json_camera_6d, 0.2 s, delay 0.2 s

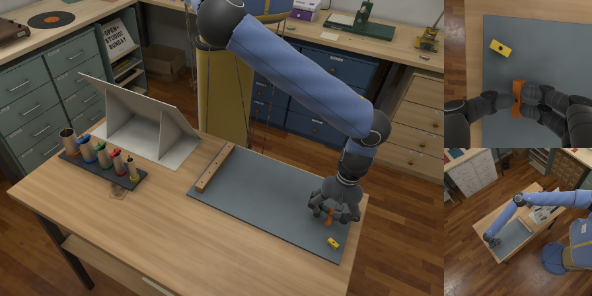R 336 216 966, -3 73 69, -89 -32 31, 7, tips 0 -16 158, 15 13 159, -15 13 158. Base. Camera 853, 3 -72 -70
{"arm": {"position": [0.336, 0.216, 0.966], "rotation": [-0.447, 0.606, -0.658, -0.894, -0.324, 0.309], "gripper": 0.007, "thumb": [0.000, -0.016, 0.158], "index": [0.015, 0.013, 0.159], "middle": [-0.015, 0.013, 0.158]}, "base": [0.000, 0.000, 0.000]}

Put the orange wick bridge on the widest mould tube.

{"arm": {"position": [0.245, 0.181, 0.978], "rotation": [-0.448, 0.611, -0.653, -0.894, -0.327, 0.307], "gripper": 0.005, "thumb": [0.000, -0.015, 0.157], "index": [0.015, 0.012, 0.159], "middle": [-0.015, 0.014, 0.159]}, "base": [0.000, 0.000, 0.000]}
